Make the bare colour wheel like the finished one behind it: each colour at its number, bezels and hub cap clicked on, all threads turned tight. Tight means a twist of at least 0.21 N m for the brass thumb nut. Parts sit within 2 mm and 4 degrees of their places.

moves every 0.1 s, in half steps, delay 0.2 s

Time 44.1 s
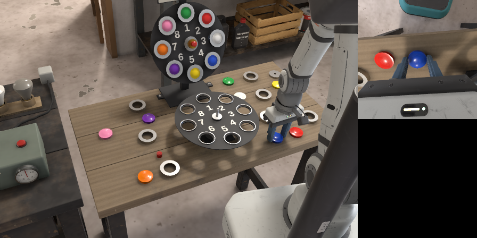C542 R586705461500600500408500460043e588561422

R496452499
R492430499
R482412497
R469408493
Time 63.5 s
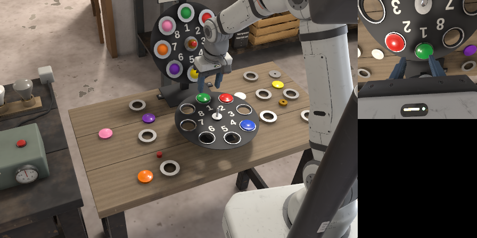C542 R534677494496600508408500460052e569564421

R596520565494502497500
R592534560494500497500
R583550555494500497500
R565566542494500497500
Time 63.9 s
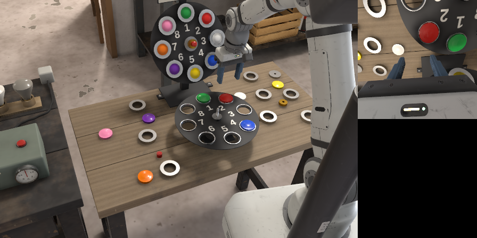C542 R553680506498600504408499460058e575568431

R545576527496500497500
R524574514496500497500
R513562508
R506542503500500498500
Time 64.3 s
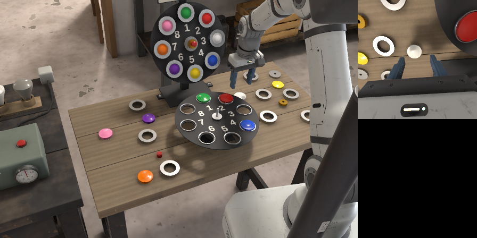C542 R563694513499600500408499460058e577576442

R502526500
R498512500
hold
hold
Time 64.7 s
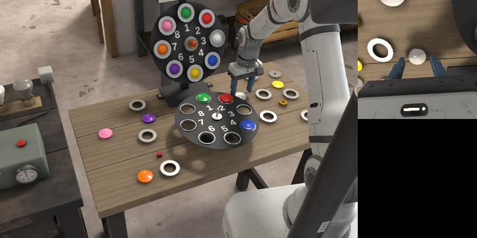C542 R563701513500600500408500460058e577579446

hold
hold
R500506500
R502512500
R502518500
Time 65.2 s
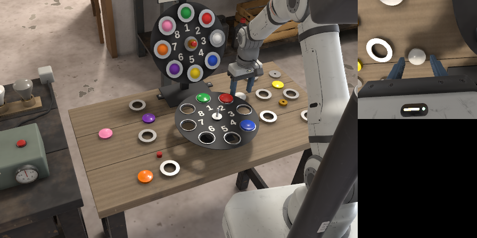C542 R563701513500600500408500460058e577579446

R502516500
R500512500
R500506500
hold
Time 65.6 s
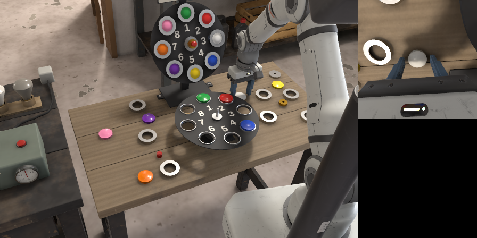C542 R563705513500600500408500460058e577581447

hold
R500500500500500500482
hold
hold
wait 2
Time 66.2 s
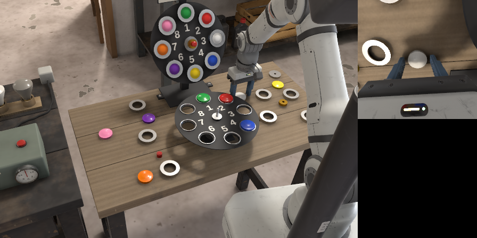C542 R563705513500600500408500460052e576581448

hold
hold
R500500498500500500496
hold
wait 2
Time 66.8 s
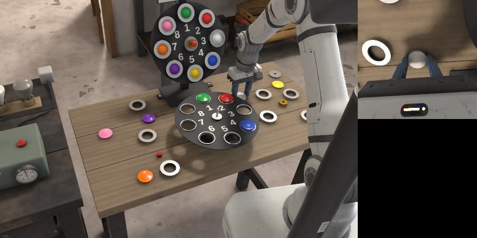C542 R563705513500600500408500460043e576581447

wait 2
R500488500
R498472498
R499442492
R497420479
R496410457
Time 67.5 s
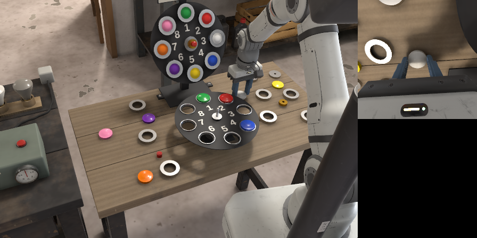C542 R563700513500600500408500460043e577578445

R492416432
R489436409
R487458395
R488480393
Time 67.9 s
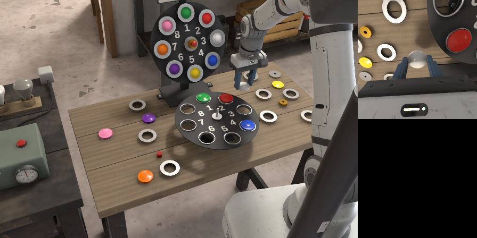C542 R562683501500600501408500460043e579566429

R489492399
R491502414
R492506434
R494512459
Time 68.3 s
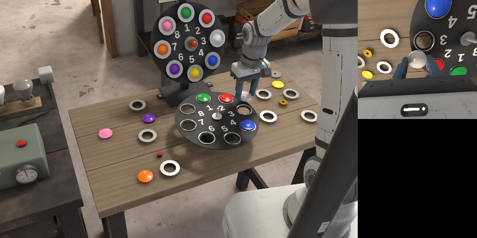C542 R560681481500600501408500460043e580559415

R497512477
R499508492
hold
hold
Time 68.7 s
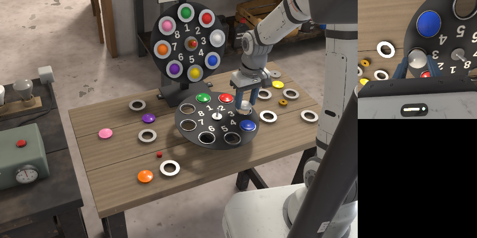C542 R559683475500600500408500460043e579558412

R500506502
R500512502
R502514502
R502514500
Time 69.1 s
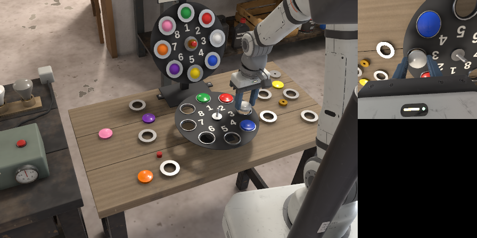C542 R559684475500600500408500460043e579558413

R500510500
R500506500
R500502500
hold
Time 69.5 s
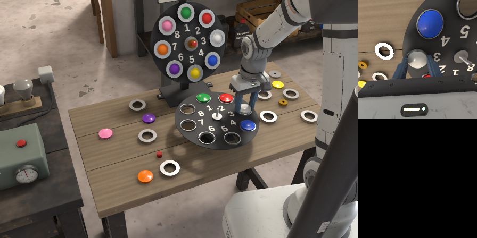C542 R559686475500600500408500460043e579559415

hold
hold
R500500500500500500510
R500500500500500500509
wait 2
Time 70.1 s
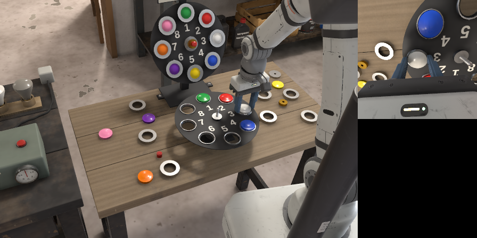C542 R559687475500600500408500460052e579559415

R500492502
R503482505
R515474520
R534472543
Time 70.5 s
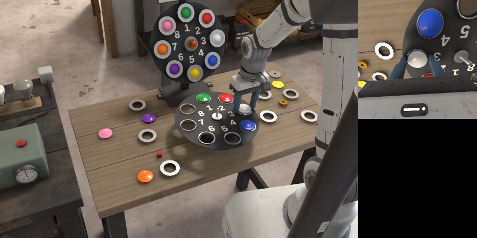C542 R559685476500600500408500460052e579559414

R553482566
R565498582
R569514591500500500506
R571524593
